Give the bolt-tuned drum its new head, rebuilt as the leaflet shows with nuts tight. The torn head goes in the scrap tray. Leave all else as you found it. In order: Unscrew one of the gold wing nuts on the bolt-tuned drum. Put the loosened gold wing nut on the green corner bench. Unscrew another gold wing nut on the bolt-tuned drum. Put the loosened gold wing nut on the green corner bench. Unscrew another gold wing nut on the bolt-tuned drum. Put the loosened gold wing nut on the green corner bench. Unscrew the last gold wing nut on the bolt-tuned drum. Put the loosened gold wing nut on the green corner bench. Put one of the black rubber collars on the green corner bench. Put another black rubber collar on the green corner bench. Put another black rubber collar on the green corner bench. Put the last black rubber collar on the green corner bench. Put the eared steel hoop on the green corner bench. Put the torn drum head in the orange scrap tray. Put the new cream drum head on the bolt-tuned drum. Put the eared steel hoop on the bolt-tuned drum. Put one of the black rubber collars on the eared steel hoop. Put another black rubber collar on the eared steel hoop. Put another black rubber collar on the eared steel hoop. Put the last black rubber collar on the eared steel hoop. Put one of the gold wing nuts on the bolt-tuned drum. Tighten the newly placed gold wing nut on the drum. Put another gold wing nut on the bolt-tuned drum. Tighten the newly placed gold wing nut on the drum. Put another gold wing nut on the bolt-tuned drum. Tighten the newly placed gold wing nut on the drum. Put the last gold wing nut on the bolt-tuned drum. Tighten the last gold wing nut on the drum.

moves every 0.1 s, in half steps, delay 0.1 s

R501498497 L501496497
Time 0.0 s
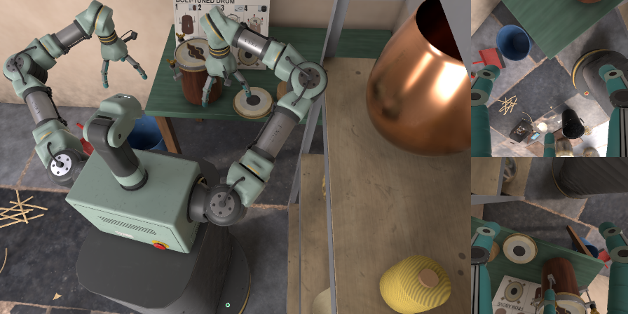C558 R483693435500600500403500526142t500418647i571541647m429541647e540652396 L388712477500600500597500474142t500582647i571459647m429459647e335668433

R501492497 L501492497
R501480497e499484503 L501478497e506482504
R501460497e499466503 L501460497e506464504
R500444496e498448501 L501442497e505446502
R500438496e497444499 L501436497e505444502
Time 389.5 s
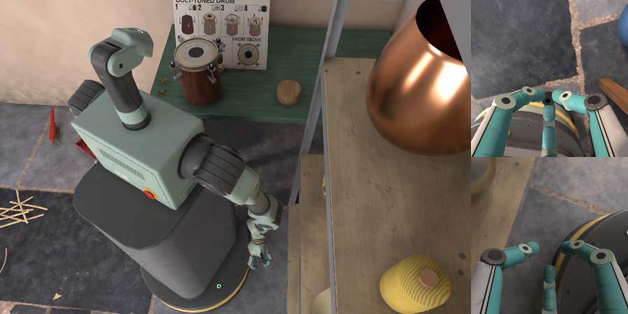C558 R512876342503591458405515527036t500474646i522513647m478513647e517754352 L343866431500600494483506598012t500513644i513492645m488493645e350738443

L475412524455504499500t501491496i488507493m510505495
L478394538452506498500t501492496m509505495
L488384547452506498500t501490495i487508492m511506494
L499380556456506497500t501489495i485509491m513507493
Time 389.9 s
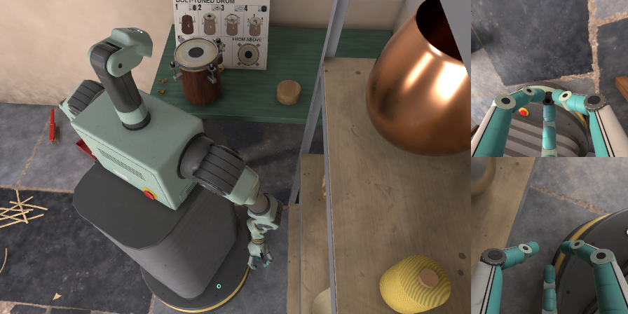C558 R512876342503591458405515527036t500474646i522513647m478513647e517754352 L339850436500595468486531594012t500513644i513492645m488493645e340724452

L507382559459506498500t501488494i485510490m514507492
L513386564465504498500t501489494
L516388567468504499500t501489494
L521390569471502498500
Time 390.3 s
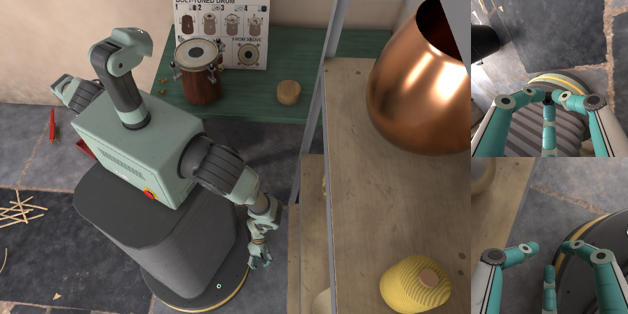C558 R512876342503591458405515527036t500474646i522513647m478513647e517754352 L340830447500586449489551585011t500512644i512492645m488493645e338711462

L522398566476502498500
L519428546485502499500
hold
hold
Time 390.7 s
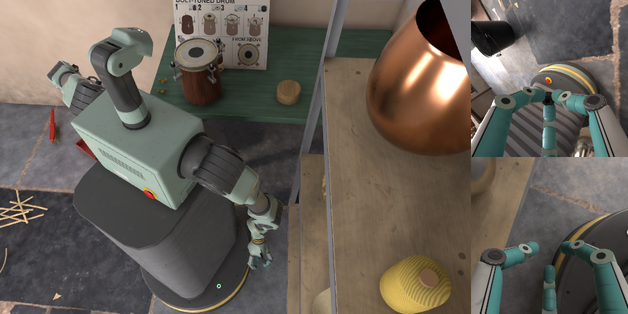C558 R512876342503591458405515527036t500474646i522513647m478513647e517754352 L343817456500580440491560580011t500512644i512492645m488493645e338704466

Lt501493497i490507495m509503496
Lt501493497
Lt501493497
Lt501493496i489507494
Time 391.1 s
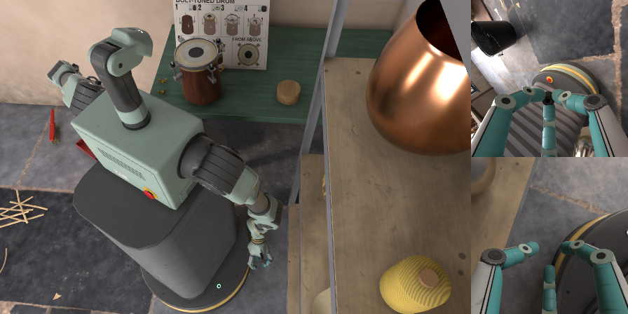C558 R512876342503591458405515527036t500474646i522513647m478513647e517754352 L343817456500580440491560579012t500513645i513492645m488492645e338704466

L504488505498498501500
L508472516496498500500
L516450532494496500500
L521430546491494499500
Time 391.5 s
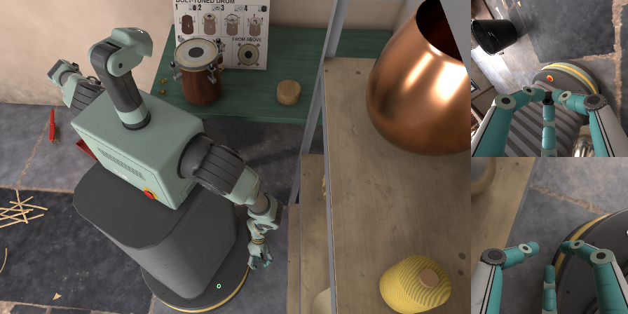C558 R512876342503591458405515527036t500474646i522513647m478513647e517754352 L344813458500578438490562578012t500513645i513492645m488492645e338702467

L530416557491492499500
L534406562491490499500
L539402565491490499500t501492496i488508493m509505495
L541400566491488499500t501491496i486509492m511506494
